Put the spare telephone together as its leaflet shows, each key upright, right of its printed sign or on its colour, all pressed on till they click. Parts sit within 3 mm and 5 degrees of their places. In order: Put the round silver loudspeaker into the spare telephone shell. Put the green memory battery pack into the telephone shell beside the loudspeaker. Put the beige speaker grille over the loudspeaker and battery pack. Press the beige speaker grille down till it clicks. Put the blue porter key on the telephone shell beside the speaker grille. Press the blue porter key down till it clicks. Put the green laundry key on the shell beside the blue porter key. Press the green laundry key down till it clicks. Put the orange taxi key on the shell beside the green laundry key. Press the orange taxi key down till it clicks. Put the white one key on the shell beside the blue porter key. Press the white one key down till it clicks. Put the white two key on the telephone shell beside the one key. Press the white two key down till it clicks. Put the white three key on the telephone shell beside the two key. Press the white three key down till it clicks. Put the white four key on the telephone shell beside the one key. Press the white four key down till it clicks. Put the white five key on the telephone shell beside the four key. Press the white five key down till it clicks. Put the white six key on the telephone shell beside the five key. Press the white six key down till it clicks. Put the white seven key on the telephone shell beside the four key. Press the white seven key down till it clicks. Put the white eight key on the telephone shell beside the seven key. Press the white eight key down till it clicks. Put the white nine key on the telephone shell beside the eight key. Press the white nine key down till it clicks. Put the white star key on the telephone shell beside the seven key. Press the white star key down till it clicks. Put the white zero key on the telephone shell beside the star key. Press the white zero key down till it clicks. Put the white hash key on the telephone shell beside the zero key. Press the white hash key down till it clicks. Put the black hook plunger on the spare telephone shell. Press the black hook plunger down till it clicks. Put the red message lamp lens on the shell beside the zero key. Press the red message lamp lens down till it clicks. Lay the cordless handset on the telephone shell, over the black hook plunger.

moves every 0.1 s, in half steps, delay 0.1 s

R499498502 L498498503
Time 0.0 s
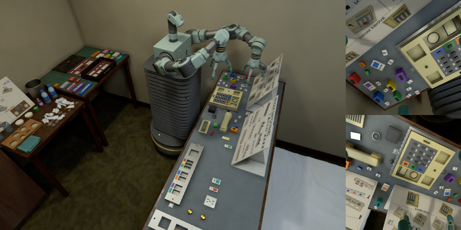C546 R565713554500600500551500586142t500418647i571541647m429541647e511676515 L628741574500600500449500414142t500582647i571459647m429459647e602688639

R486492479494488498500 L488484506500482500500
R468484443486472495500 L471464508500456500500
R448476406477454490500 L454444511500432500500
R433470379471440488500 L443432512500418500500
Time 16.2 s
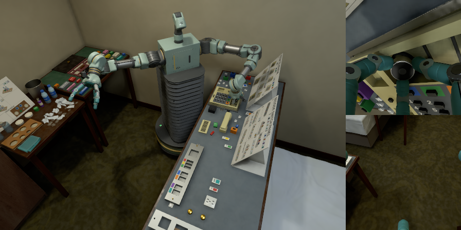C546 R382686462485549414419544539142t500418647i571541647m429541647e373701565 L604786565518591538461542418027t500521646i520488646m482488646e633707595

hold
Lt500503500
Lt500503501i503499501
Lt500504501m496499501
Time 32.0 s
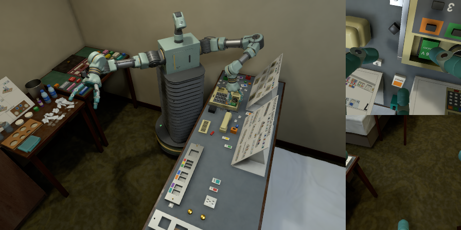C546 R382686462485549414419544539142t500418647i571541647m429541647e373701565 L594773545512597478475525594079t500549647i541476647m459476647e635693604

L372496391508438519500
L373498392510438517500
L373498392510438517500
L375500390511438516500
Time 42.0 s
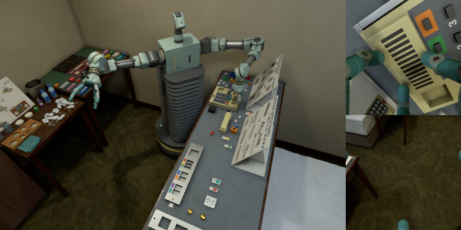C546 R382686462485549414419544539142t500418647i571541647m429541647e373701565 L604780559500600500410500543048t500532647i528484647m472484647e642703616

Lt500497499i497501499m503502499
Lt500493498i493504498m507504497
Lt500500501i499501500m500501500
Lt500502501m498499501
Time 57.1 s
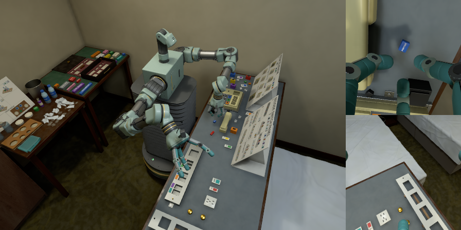C546 R510686364550549429415544470142t500418647i571541647m429541647e431701430 L560774518500600500408500461031t500524647i521488647m480488647e588701581

L490504503500408500500e502530494
L492516501500408500500e502538491
L493526502500408500500e504546495
L496530502498410499500e502546494
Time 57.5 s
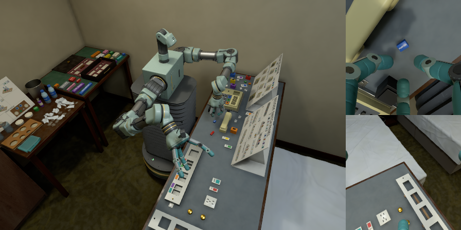C546 R510686364550549429415544470142t500418647i571541647m429541647e431701430 L559774517499600500435500424031t500524647i521488647m480488647e588704581

L496542502498424499500e502552497
L498550503500442500500e500554493
L498540503500464500500
hold
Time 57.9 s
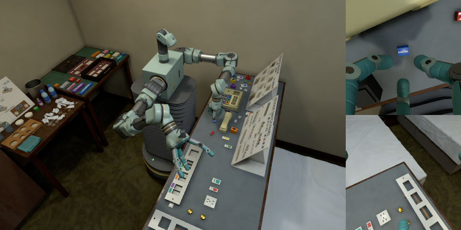C546 R510686364550549429415544470142t500418647i571541647m429541647e431701430 L559782517500600500477500403031t500524647i521488647m480488647e589714581

hold
hold
L500498503
L500498503
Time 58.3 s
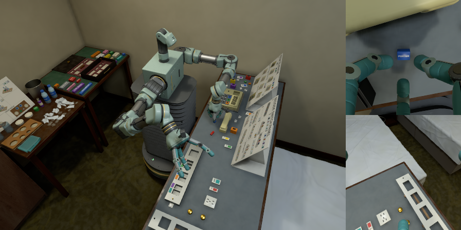C546 R510686364550549429415544470142t500418647i571541647m429541647e431701430 L559784517500600500482500402031t500524647i521488647m480488647e589715580

hold
hold
L500498503
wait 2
L499516502
L499532502500498500500
L496538502
L497532500
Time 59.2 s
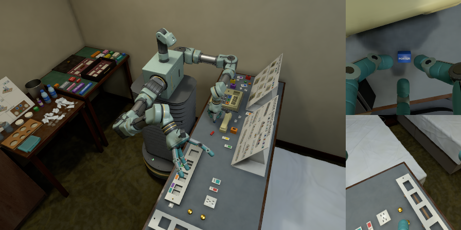C546 R510686364550549429415544470142t500418647i571541647m429541647e431701430 L559787517500600500482500402031t500524647i521488647m480488647e589718580

L499522502
L499514502
hold
hold
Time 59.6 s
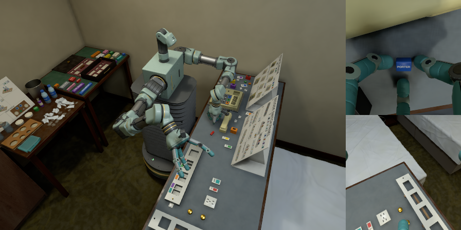C546 R510686364550549429415544470142t500418647i571541647m429541647e431701430 L559791517500600500483500402031t500524647i521488647m480488647e588720580

hold
Lt500491500i493504500m507504500
Lt500488500i490506500m510506500
L499500504t500488500i489506500m510506500
Lt500499498i497502498m502501498
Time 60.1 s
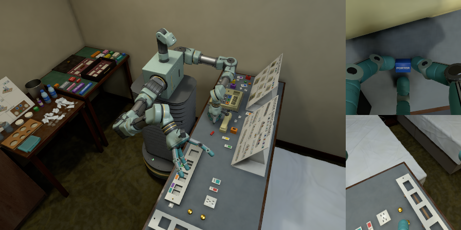C546 R510686364550549429415544470142t500418647i571541647m429541647e431701430 L559791517500600500483500402021t500518647i517490647m484491647e588720580

Lt500496496i493505495m503502496
Lt500494495i491506493m504502496
Li492506495
Lt500492497i492508496m504503498
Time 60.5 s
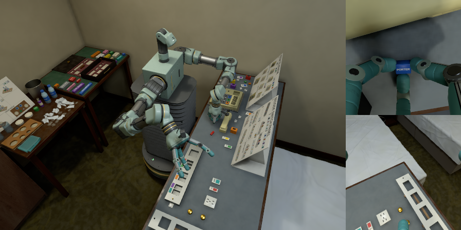C546 R510686364550549429415544470142t500418647i571541647m429541647e431701430 L559791517500600500483500402015t500518646i514489646m490494643e589720580

Li494509497m503502499
L499498502t500492497
hold
hold
